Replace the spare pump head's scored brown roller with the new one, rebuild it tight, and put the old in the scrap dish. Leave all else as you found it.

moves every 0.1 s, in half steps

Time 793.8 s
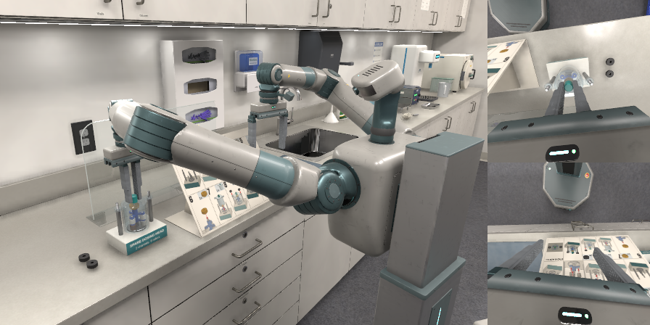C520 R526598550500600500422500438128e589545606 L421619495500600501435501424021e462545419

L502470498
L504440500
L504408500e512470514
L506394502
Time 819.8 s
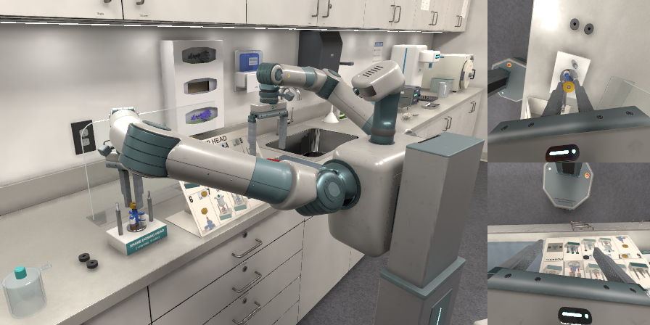C520 R526598550500600500422500438128e589546605 L421624494500600500402500521027e459553418

L502496500500346500500
L502496500500346500500
L502496500500346500500e506472516
L500496500500346500500
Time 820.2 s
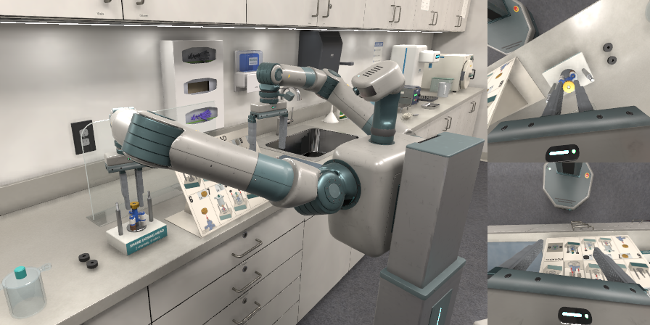C520 R526598550500600500422500438128e589546605 L421624494500600500413500450027e461549419

L500496500500346500500
L500496500500346500500
L500496500500346500500
L500496500500346500500
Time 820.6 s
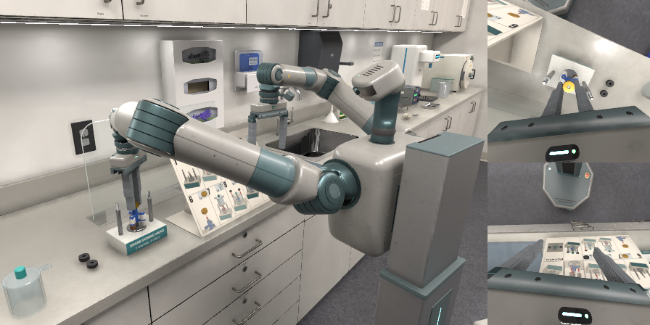C520 R526598550500600500422500438128e589545606 L422624494500600500488500401027e462543421

L500494500500346502500
L500494500500346502500
L500494500498346502500
L500494500498346502500
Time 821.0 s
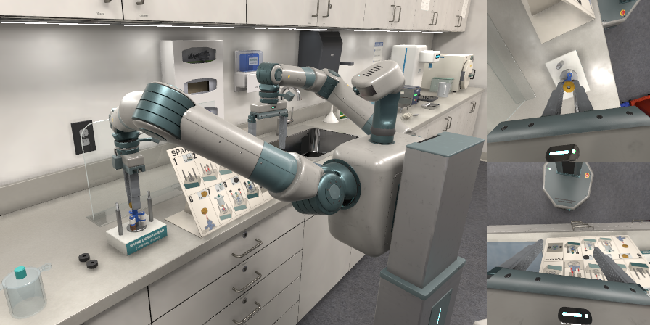C520 R526598550500600500422500438128e589545605 L422624495500600500566500425027e466536424

L500494500498346502500
L500494498498354502500
L500494498500392500500
hold
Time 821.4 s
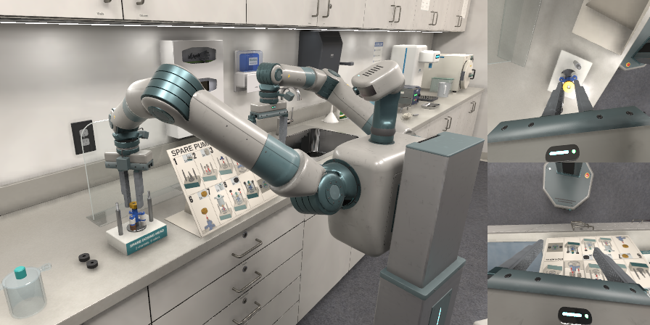C520 R526598550500600500422500438128e589545605 L422624495500600500598500482027e470528430

L500494498500474500500
hold
hold
hold
L504498500
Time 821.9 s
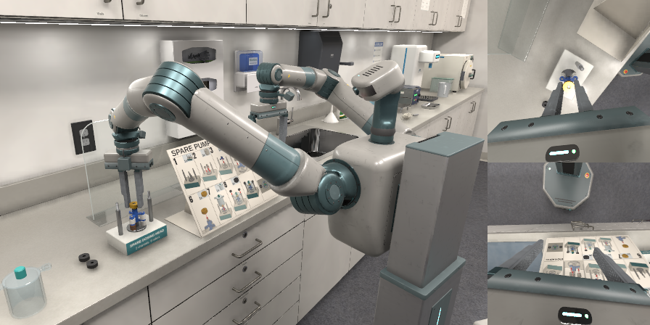C520 R526598550500600500422500438128e589545605 L422624495500600500600500494027e470527430

hold
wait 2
L502498498500500500510
hold
hold
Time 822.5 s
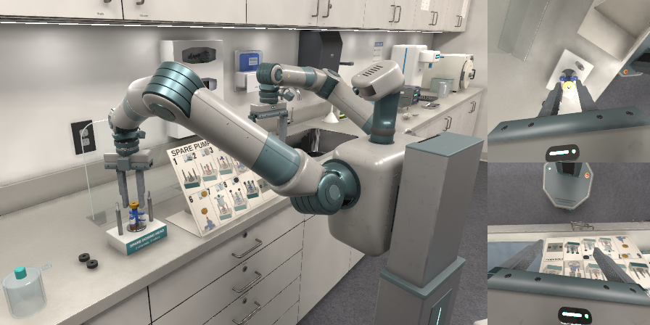C520 R526598550500600500422500438128e589545605 L421624494500600500600500494037e470527430

L504496500
L504496500500504500500
L504496500500538502500
L502496500500584502500
L502496498500622500500
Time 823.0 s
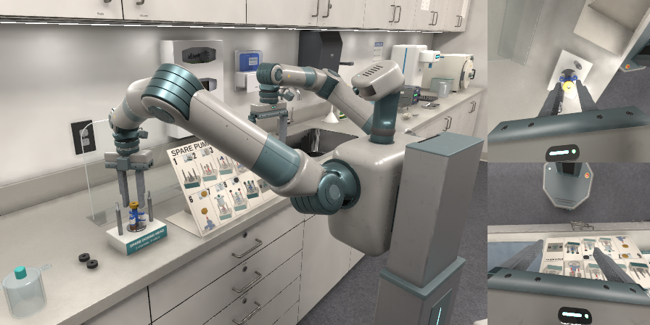C520 R526598550500600500422500438128e589545606 L421624495500600500599500485037e469529429

L502496498500642500500
L502496498500650500500
L502496500500652500500
L502498500500654500500
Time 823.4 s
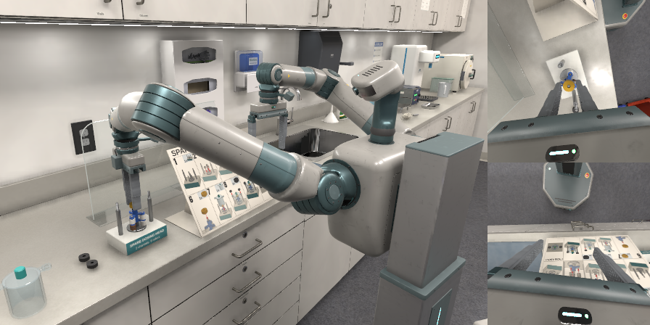C520 R526598550500600500422500438128e589545606 L421624494500600500554500416037e465538423

L502498500500654500500
L504498500500654500500
L504498500500654502500
L504498498500654502500
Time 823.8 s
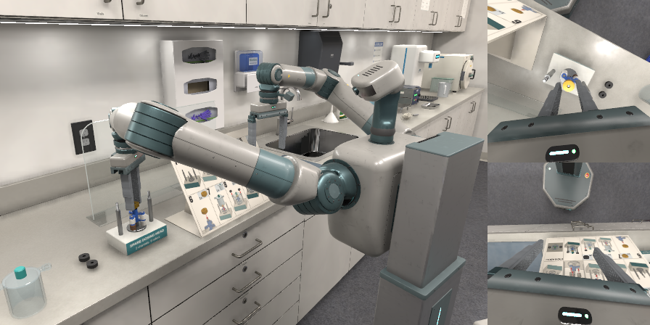C520 R526598550500600500422500438128e589545606 L421624495500600500473500404037e462545420

L504498498500654500500
L502496500500652500500
L504498500500652500500
L502496500500652500500
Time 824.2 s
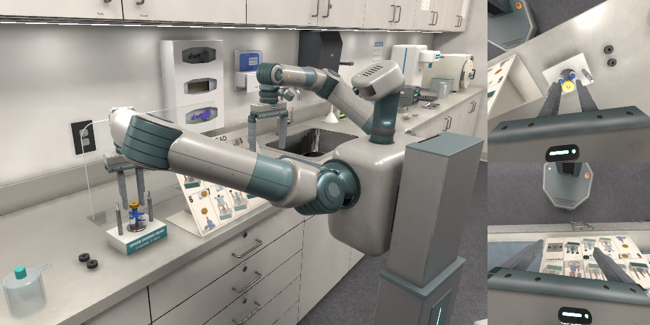C520 R526598550500600500422500438128e589545606 L421624495500600500411500455037e460550419

L504498498500654500500
L504498500500654500500
L504498500500654500500
L504498500500654500500
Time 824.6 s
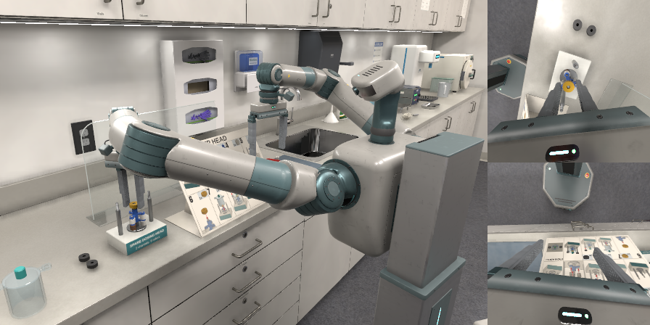C520 R526598550500600500422500438128e589545606 L421624494500600500406500535037e458554418

L504498500500654500500
L502496500502654500500
L502498500502654500500
L502496500502654500500
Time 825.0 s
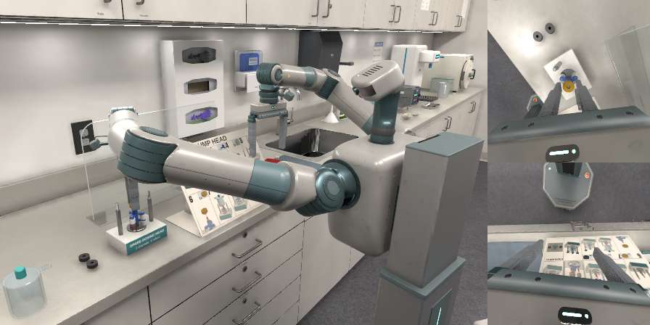C520 R526598550500600500422500438128e589545606 L421624495501600500463500593037e457557418

L504498498500654500500
L504498498500654500500e492520502
L504496500500650500500
L504496500502616500500
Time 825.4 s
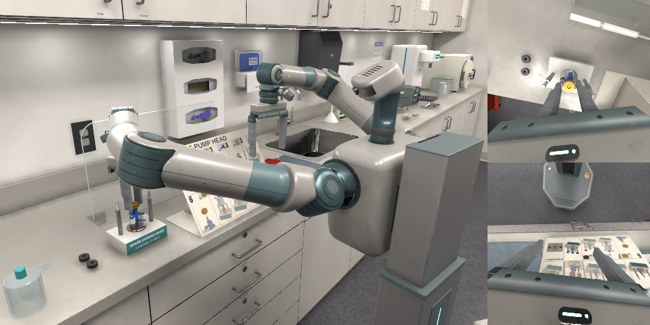C520 R526598550500600500422500438128e589545606 L421624494500600500544500590037e456559417

L504496500502570500500
hold
L502498500500510500484
hold
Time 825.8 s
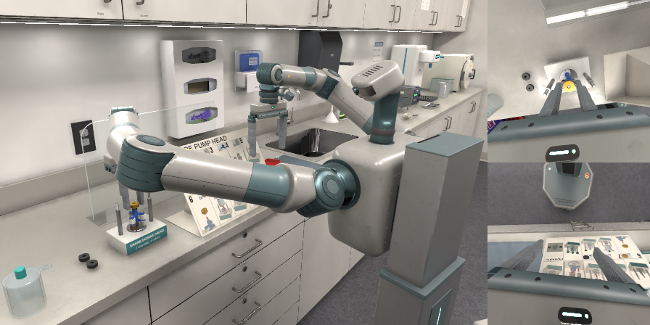C520 R526598550500600500422500438128e589545606 L421624494501600500569499572027e456560417

hold
hold
L502498500500496502492
L502498500500462502500
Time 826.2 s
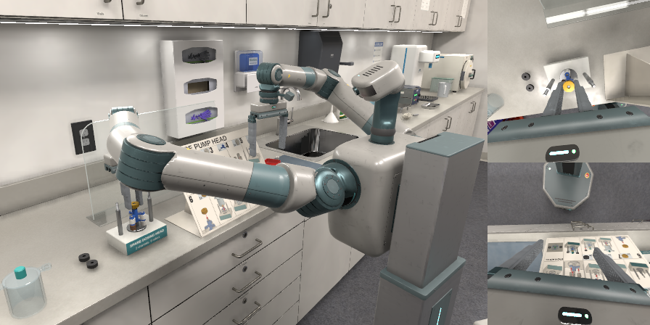C520 R526598550500600500422500438128e589545605 L421624494501600500569500573027e456560417

L502498500500418502500
L502498498500378500500
L504498498500358500504e502488504
L504498498500350500500
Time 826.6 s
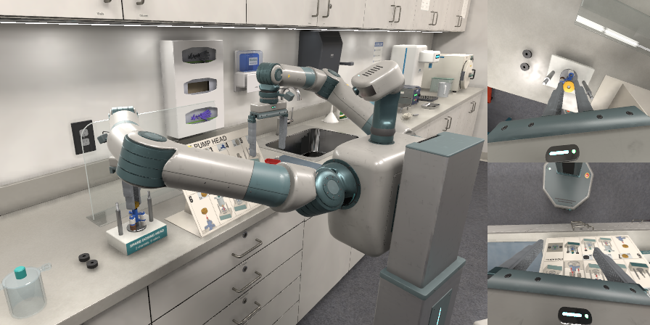C520 R526598550500600500422500438128e589545606 L421624494500600500514500599026e457559417

L504498500500348500500
L504498500498346500500
L504498500498346500500e504484508
L502498500500346500500
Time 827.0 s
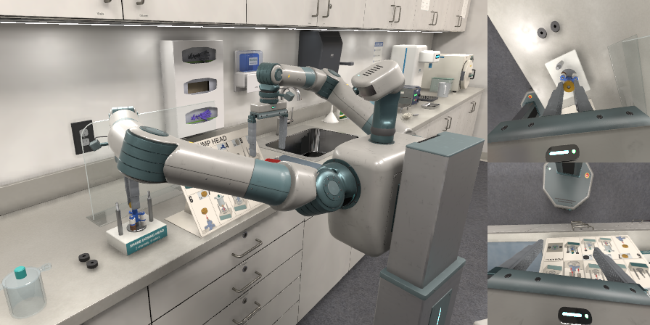C520 R526598550500600500422500438128e589545606 L421624494500600500436500577026e458556417

L502498500500346500500
L502498500500346500500
L502498500498346500500
L502498500500346500500
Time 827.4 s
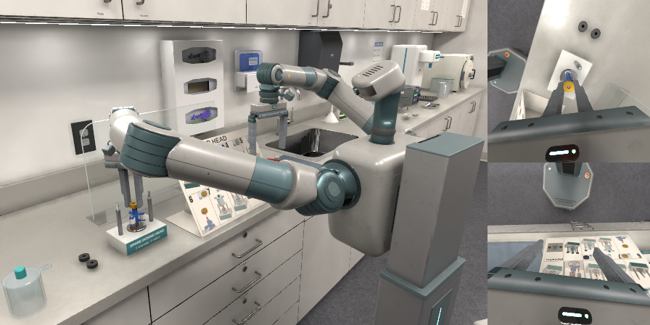C520 R526598550500600500422500438128e589546606 L421624494500600500400500505026e459553418

L502498500500346500500
L502498500500346500500
L500498500500346500500
L500498500500346500500e508470516
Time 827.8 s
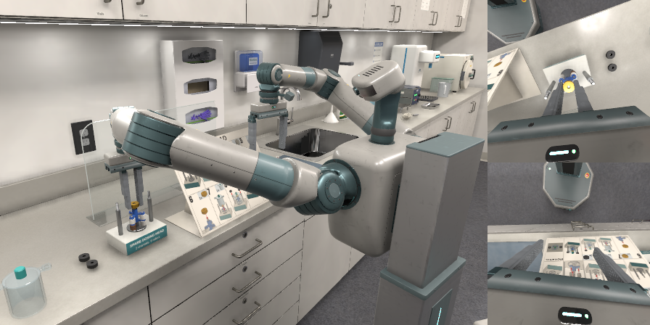C520 R526598550500600500422500438128e589546606 L422623494500600500429500429026e461548419

L500496500500346500500
L500496500500346500500
L500496500500346500500
L500496500500346500500
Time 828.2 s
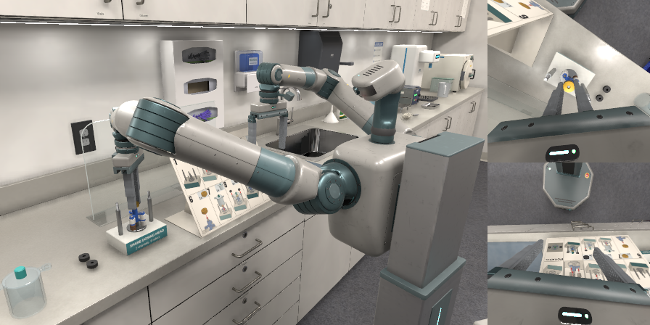C520 R526598550500600500422500438128e589545606 L422623494500600500505500400026e463543421

L500496500500346500500
L500496500500346500500
L500496498498346500500
L500496498498346500500
